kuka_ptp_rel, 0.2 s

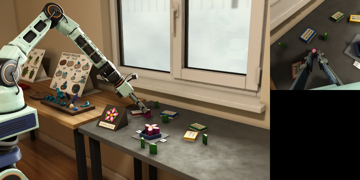R joints -18 51 -37 107 139 7 81, 634 -193 866, 50 -38 -78, -61 -79 0, 16. Torso joints 366. Base. Camera -398 -1093 1343, 71 66 -27, 67 -74 -4

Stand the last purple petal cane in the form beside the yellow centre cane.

PTP_REL {A1 1.78, A2 -6.00, A3 0.56, A4 3.31, A5 -3.09, A6 -1.17, A7 -1.47}
GRIP(1.3)
